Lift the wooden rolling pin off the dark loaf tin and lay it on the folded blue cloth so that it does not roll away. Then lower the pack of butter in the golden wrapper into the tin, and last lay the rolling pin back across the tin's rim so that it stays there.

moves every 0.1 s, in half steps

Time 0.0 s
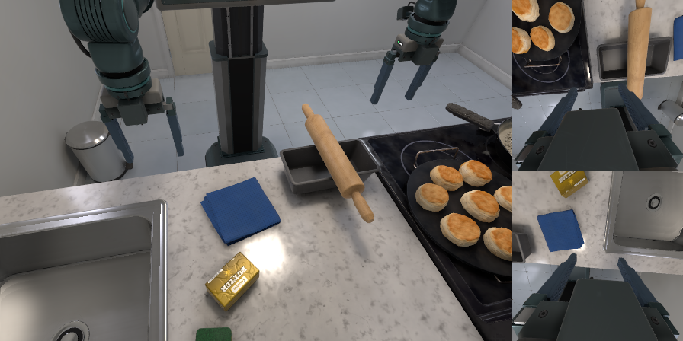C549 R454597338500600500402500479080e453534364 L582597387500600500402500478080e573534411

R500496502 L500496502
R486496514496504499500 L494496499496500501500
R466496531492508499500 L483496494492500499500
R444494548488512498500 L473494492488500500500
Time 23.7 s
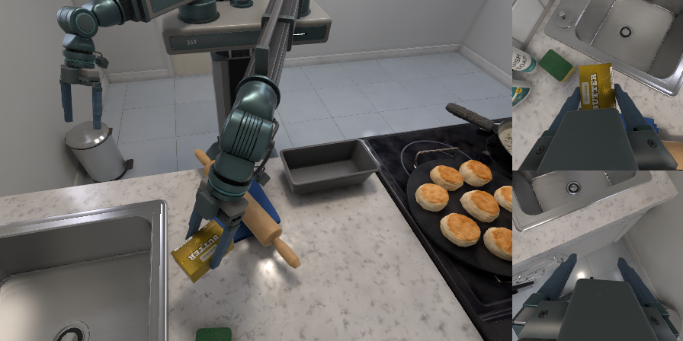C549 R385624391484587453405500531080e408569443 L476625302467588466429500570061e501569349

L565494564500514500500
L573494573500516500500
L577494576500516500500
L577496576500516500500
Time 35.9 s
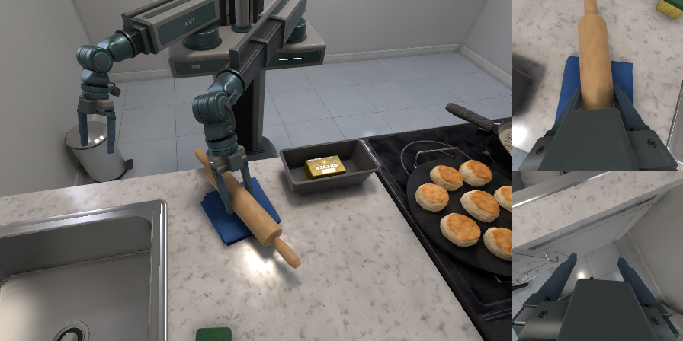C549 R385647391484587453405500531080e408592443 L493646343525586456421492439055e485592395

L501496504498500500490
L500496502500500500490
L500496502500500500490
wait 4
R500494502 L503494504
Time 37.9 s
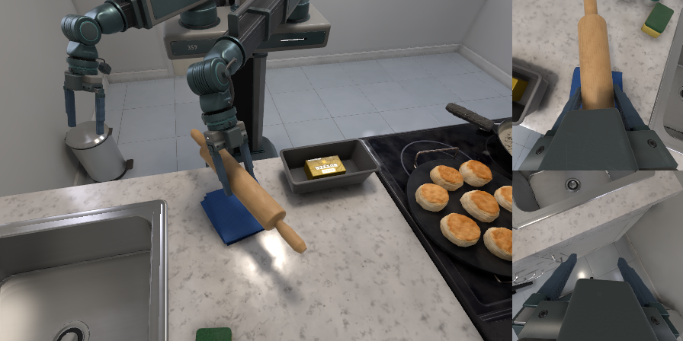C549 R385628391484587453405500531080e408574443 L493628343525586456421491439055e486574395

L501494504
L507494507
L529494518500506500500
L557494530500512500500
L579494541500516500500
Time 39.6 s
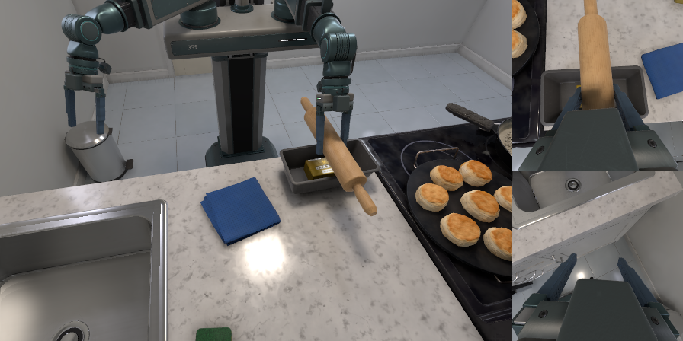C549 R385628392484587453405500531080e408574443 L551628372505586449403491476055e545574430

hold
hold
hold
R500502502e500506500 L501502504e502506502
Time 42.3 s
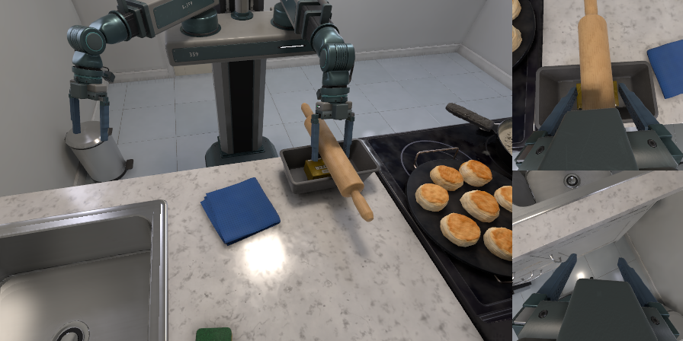C549 R385634391484587453405500531080e408580443 L552634373505586449403492476080e545580430

R500484502e498488502 L502484502e500488500
R500468502e498470500 L500468502e500470500
R500452502e501460504 L500452502e498460502
R500444502e501456508 L500444502e499456506
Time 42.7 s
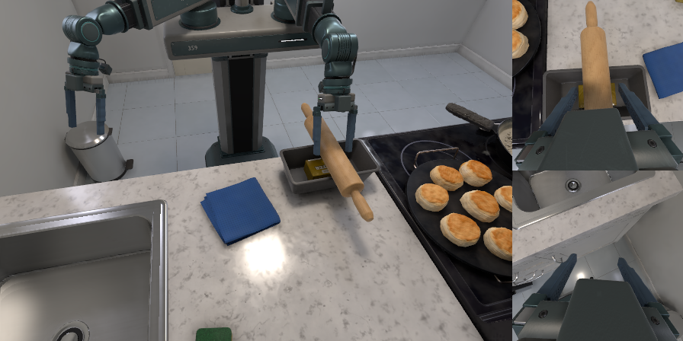C549 R385627391484586452405500531080e408574443 L552627373505585448403492477080e545574430

R500442502e503456508 L500442502e499456506
R500442502e501458506 L500444502e499458504
R500446502e501458504 L500446502e500458502
R500454502e497458496 L500456502e501458496
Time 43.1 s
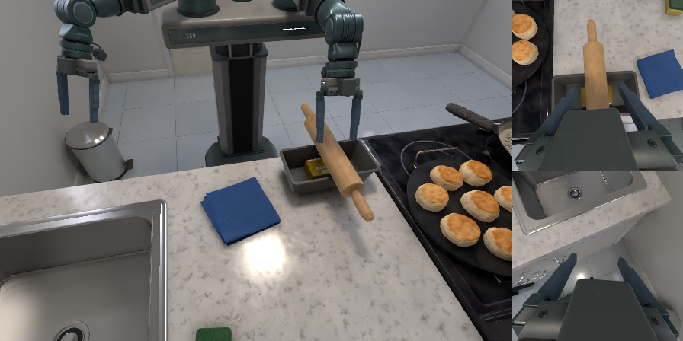C549 R385617391484586451405500531080e408564444 L552616373505585448403491477080e545564431

R500470502e497468494 L500472502e501468492
hold
hold
hold
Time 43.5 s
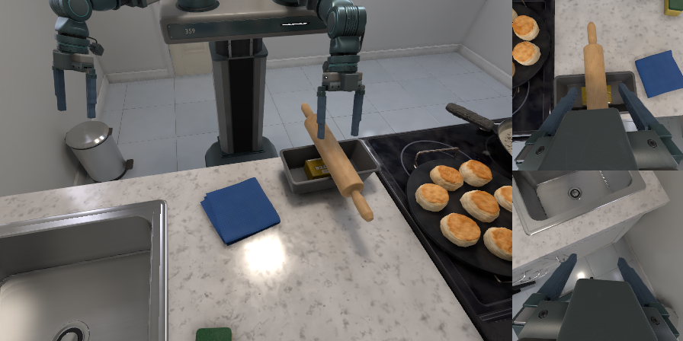C549 R385615391484587452405500531080e408560443 L552614373505586449403492476080e545560430

hold
L517496522
L536496543
L549498562
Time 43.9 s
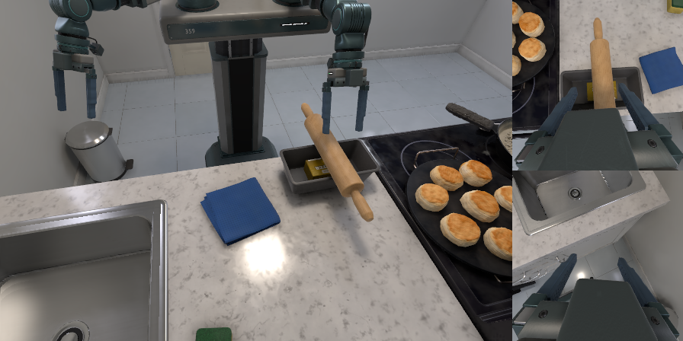C549 R385615391484587452405500531080e408560443 L557614379505586449403492477080e548560435

L554498569
L559498573
L557498573
L549498564
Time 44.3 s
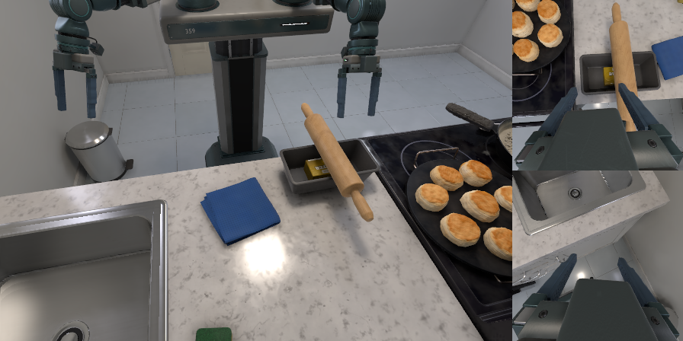C549 R385615392484587452405500531080e408560443 L568614393505586449403491477080e557560449

L542498553
L532498538
L521498523
L510498511
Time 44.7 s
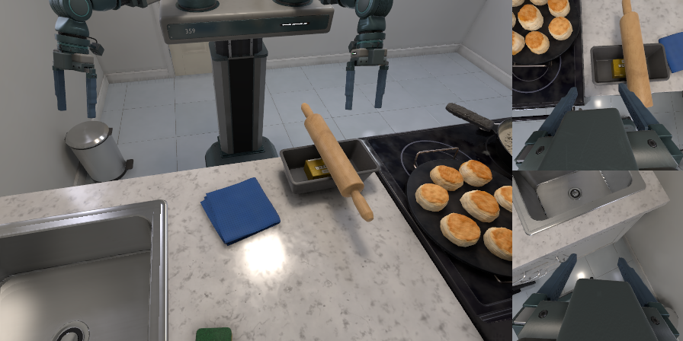C549 R385615392484587452405500531080e408560443 L575614402505586449403491477080e562560457

hold
L500498502
hold
hold
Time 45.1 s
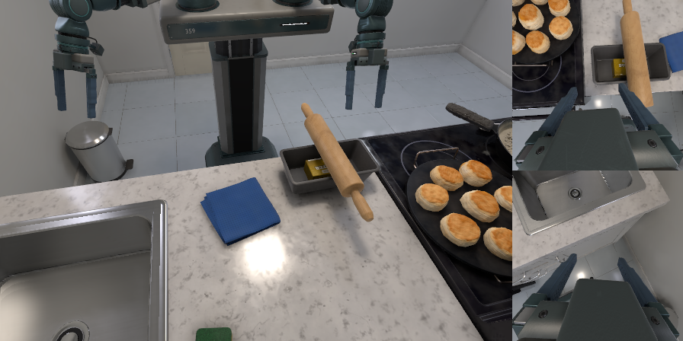C549 R385615392484587452405500531080e408560443 L575614402505586449403492476080e562560458

hold
hold
hold
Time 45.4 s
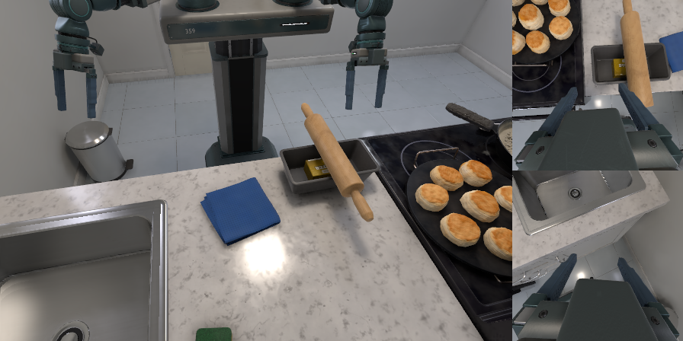C549 R385615392484587452405500531080e408560443 L575614402505586449403492476080e562560458

hold
hold
hold
hold
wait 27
done
